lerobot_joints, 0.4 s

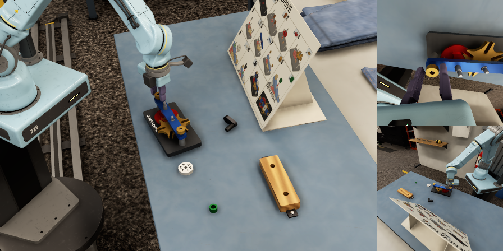R joints -44 39 -33 107 17 50 88, 521 174 79, 0 0 -100, 96 -28 0, 32. Torso joints 537. Camera 1344 -786 1064, -46 60 -66, 83 56 -7
{"j1.pos": -44.0, "j2.pos": 38.7, "j3.pos": -32.9, "j4.pos": 107.2, "j5.pos": 16.8, "j6.pos": 49.8, "j7.pos": 87.8, "grip.pos": 44, "t1.pos": 537.4}

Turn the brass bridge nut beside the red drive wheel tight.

{"j1.pos": -34.7, "j2.pos": 35.9, "j3.pos": -17.3, "j4.pos": 106.6, "j5.pos": 4.0, "j6.pos": 46.0, "j7.pos": 48.9, "grip.pos": 44, "t1.pos": 537.4}
